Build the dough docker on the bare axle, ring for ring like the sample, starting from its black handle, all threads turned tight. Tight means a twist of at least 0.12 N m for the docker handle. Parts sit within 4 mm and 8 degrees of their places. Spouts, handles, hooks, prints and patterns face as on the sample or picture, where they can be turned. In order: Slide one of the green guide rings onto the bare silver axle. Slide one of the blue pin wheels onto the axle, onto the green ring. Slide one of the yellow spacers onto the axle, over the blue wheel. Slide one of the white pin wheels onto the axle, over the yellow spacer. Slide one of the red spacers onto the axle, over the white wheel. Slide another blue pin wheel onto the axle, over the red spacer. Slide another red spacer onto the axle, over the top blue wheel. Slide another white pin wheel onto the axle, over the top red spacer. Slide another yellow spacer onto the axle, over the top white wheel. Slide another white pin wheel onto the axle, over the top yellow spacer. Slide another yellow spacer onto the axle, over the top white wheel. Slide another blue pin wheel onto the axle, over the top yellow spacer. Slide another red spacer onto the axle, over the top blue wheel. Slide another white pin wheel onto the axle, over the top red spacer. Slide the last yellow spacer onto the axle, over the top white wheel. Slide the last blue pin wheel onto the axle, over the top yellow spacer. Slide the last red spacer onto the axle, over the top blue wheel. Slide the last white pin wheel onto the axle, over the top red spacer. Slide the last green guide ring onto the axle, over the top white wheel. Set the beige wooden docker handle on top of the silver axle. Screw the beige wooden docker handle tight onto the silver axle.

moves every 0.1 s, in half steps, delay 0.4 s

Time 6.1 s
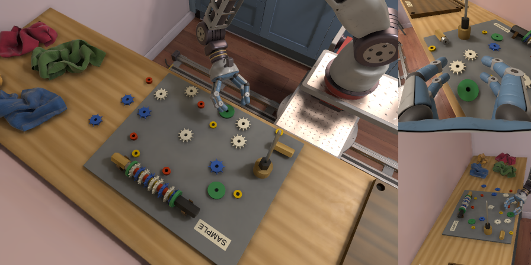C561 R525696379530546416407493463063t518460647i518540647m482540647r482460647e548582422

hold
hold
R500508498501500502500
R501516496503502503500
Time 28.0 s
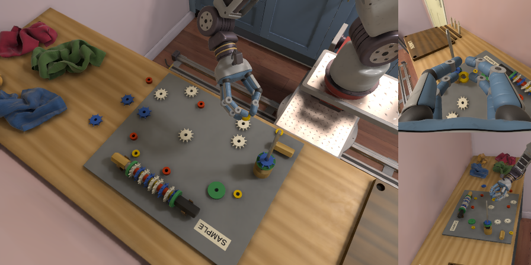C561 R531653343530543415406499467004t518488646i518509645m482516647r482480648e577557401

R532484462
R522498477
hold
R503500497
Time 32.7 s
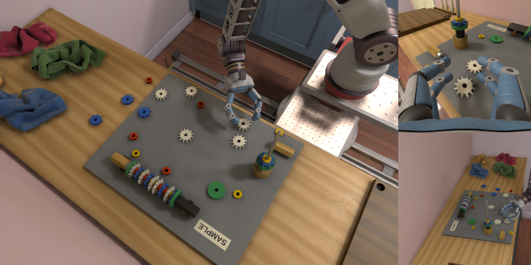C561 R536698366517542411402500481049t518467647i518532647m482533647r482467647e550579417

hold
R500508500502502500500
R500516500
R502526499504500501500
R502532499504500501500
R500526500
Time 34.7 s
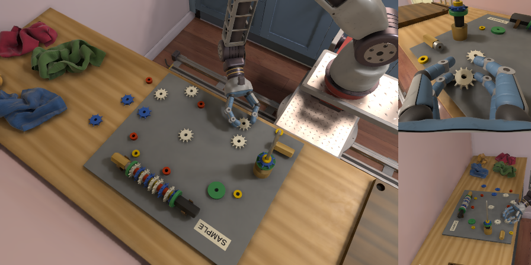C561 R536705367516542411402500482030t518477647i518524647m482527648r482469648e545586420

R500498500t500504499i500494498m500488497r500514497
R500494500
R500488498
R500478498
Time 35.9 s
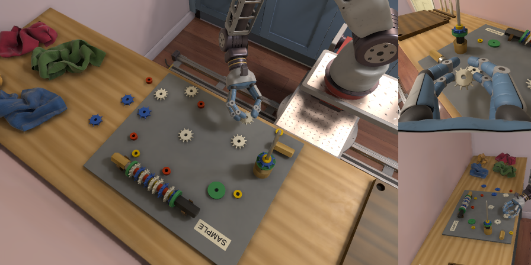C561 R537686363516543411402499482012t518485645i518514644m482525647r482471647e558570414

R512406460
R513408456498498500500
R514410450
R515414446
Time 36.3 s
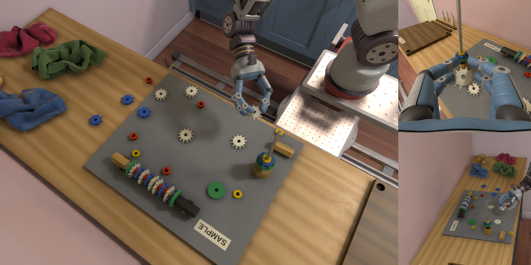C561 R539668356516543411402499482012t518485645i518514644m482525647r482471647e572560409

R517420438
R517430430
R517456430
R518480434
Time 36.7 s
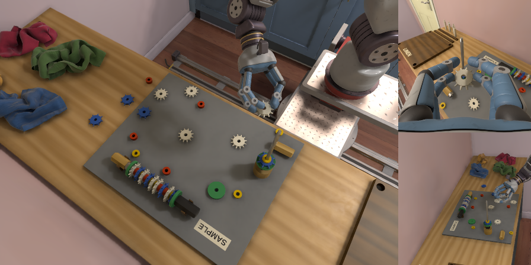C561 R542648345517543411402500481012t518485645i518514644m482525647r482471647e591550403

R512496451
R509502471
R503502486
hold
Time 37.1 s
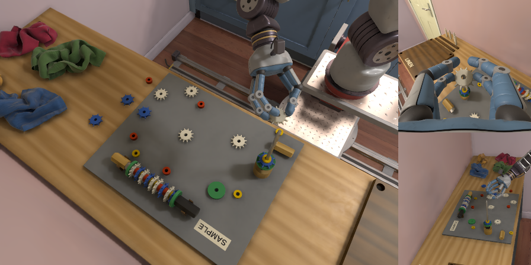C561 R545636331517543411402500481012t518485645i518514644m482525647r482471647e604546400

hold
hold
hold
R498512501
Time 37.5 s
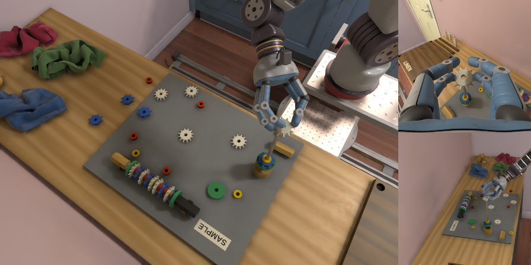C561 R547636325516542411402499482012t518485645i518514644m482525647r482471647e605546398

R496524501
R496532499
R498536500
R500546500
R500558500
R500578498
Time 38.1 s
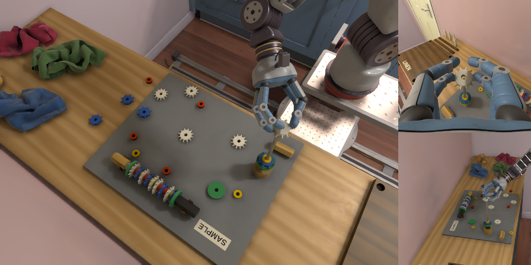C561 R546638325517542411402499481012t518485645i518514644m482525647r482471647e603547398

R500594498
R498602500
R500602500
R500584500
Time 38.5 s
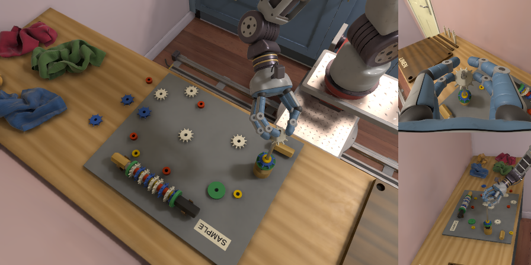C561 R546648325517542411402499481012t518485645i518514644m482525647r482471647e595549396

R500562500r500511498
R500542500t500495501i500506502m500495499r500506499
R500528500t500484502i500517503m500506500r500497500
R500512500t500478502i500524503m500513500r500491500
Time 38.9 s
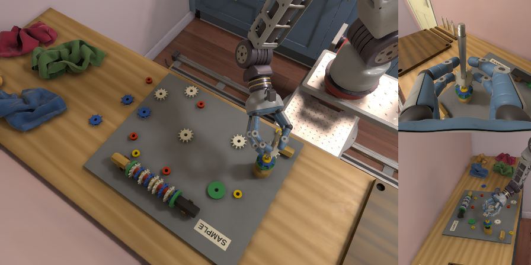C561 R547670325517542411402500481012t518485645i518514644m482525647r482471647e576558391

Rt500482501i500520501m500515500r500489500
Rr500490500
Rm500505500r500496500
hold
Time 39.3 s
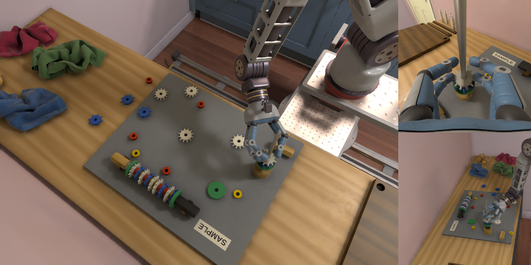C561 R547680325517542411402500481023t518479646i518519646m482525647r482471647e567564389

hold
R497498512
R496496526
R488494549
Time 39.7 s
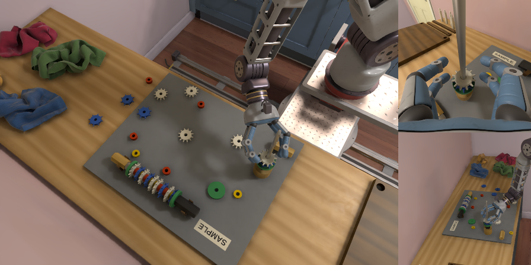C561 R547680325517542411402500481060t518462647i518538647m482539647r482461647e567564388

R480496567t500502500i500498500m500498500r500502500
R460506579500496500500t500506500i500495500m500495500r500505500
R445518583500494500500t500509500i500491500m500491500r500509500
R435526583500494498500t500511500i500489500m500489500r500511500
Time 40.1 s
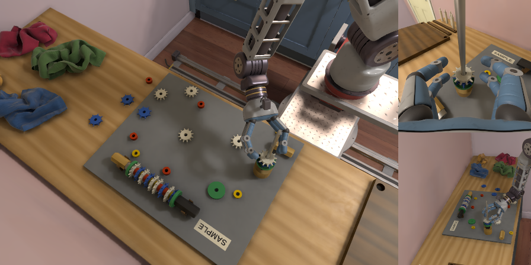C561 R546680329517542411402500481060t518462647i518538647m482539647r482461647e567564390

R431530580502494500500t500506500i500494500m500490500r500511500
R430532578502494500500t500505500i500495500m500495500r500505500
R430530578500494500500t500502499m500498499
R430530578500492500500t500507498i500491498m500493498r500506498
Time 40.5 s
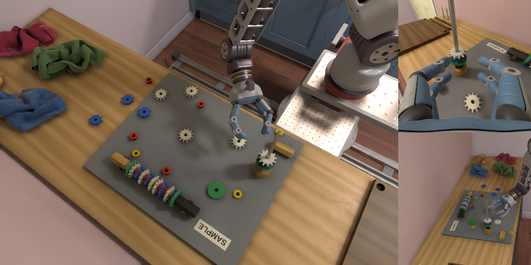C561 R535682348520542411402500478045t518470647i518531647m482532647r482468647e559569404

R430530578500492500500t500501500i500498500m500498500r500502500
R430530576502494500500t500502500i500497499m500497500r500504499
R433530574502494500500t500498501i500502501m500502501r500499501
R440526568500494500500
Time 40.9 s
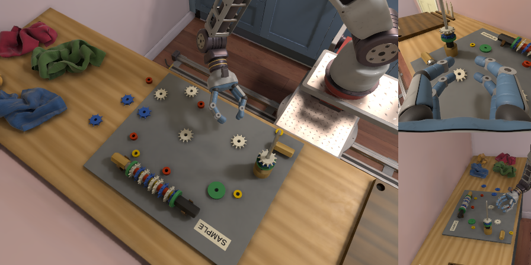C561 R521688363524542412404500474036t518475647i518527647m482526647r482474647e552577412

R449524558500496500500
R463516541500498500500
R478510523
R489504512
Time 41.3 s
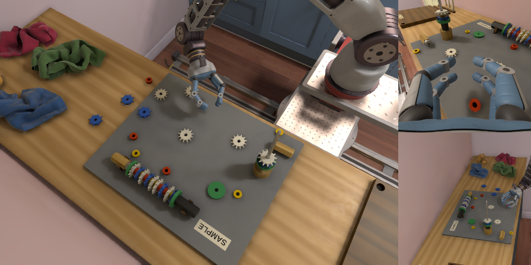C561 R506695380529542414405500468031t518476647i518524646m482524646r482476646e543589421

hold
hold
hold
hold
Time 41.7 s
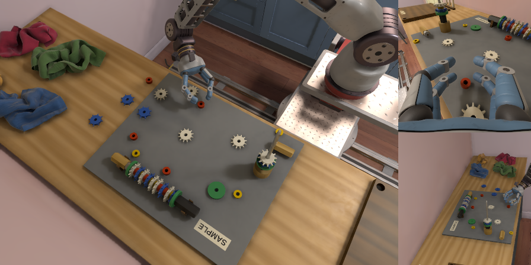C561 R499698388530542414406500467032t518476647i518525647m482525647r482476647e538598427

hold
hold
R500500498
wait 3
R500508500502498500500
R500516500504498501500
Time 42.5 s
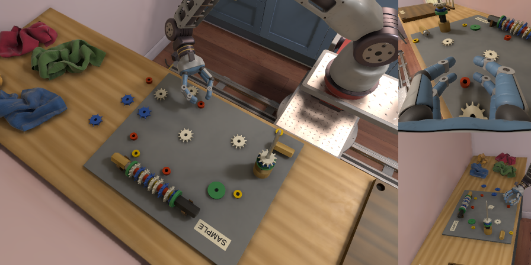C561 R499698387530542414406500467032t518476647i518525647m482525647r482476647e538598427

R500526498504500501500
R500532498504502501500
R499528498
R500518500
hold
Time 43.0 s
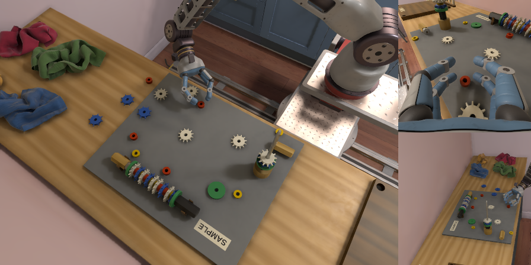C561 R499701387530544415406500466032t518476647i518525647m482525647r482476647e538599426

R500502502
hold
hold
R500502500498500500500t500502500i500498500m500498500r500502500
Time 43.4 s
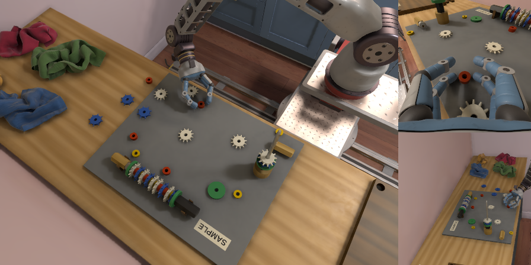C561 R499706387530545416406500467032t518476647i518525647m482525647r482476647e536602427

R500502502494500499500t500506500i500494500m500495500r500506500
Rt500509500i500491500m500491500r500509500
Rt500511500i500489500m500489500r500513500
Rt500505500i500494500m500493500r500513499
Rt500505500i500494500m500498500r500505499
Rt500502499i500497499m500495498r500508497
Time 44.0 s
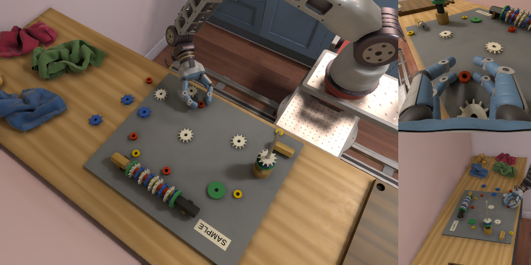C561 R499706387530543415406500467029t518478647i518523647m482523647r482476647e536603427

R499502498i500497498r500509496
R499498498t500501499i500498498m500494498r500509497
R500494498
R502486499
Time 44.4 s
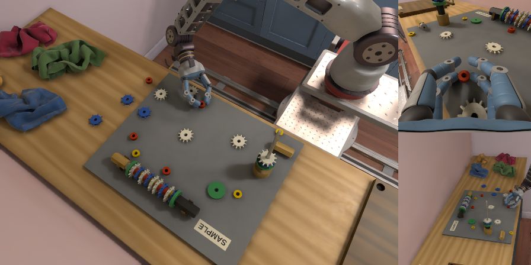C561 R499706388530542415406500467009t518488647i518513647m482517648r482480649e536603427

R502474499
R506454491
R515436481
R528426461
